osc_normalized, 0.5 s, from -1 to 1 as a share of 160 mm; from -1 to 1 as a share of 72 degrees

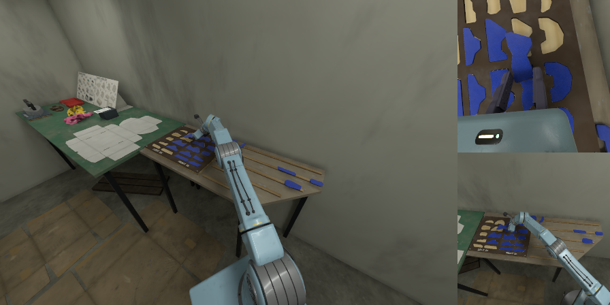R 904 -57 88, 69 32 -65, 52 -84 13, 35. Head -26 38. Camera 18 147 620, 71 -35 -62, -44 -90 0

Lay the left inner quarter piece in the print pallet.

[0.130, 0.094, -0.200, 0.158, -0.033, -0.087, 0.10, 0.000, 0.000]
